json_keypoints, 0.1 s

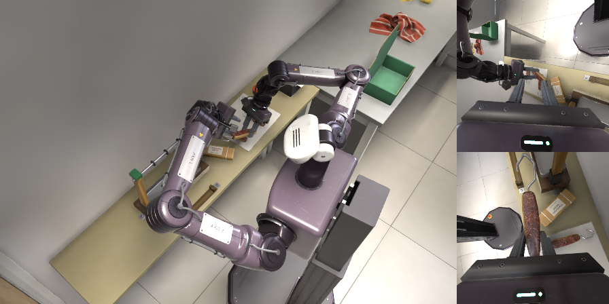R 379 -268 947, 10 47 -88, 94 -33 -7, 29. L 373 -134 1138, -22 -60 -77, 9 77 -63, 34. Base. Camera -26 623 2230, 27 -49 -83, -86 -51 2
{"right": {"points": [367.9, -324.1, 1051.9, 356.3, -259.8, 948.3, 402.6, -275.9, 944.8]}, "left": {"points": [400.2, -62.0, 1229.9, 375.7, -113.6, 1120.9, 370.9, -155.3, 1155.2]}, "base": [0.0, 0.0, 0.000]}

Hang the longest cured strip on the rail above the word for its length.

{"right": {"points": [358.1, -312.4, 1065.7, 347.3, -244.8, 964.4, 393.8, -254.3, 964.2]}, "left": {"points": [400.2, -62.1, 1229.8, 375.8, -113.7, 1120.8, 371.0, -155.4, 1155.1]}, "base": [-0.1, -0.1, 0.000]}
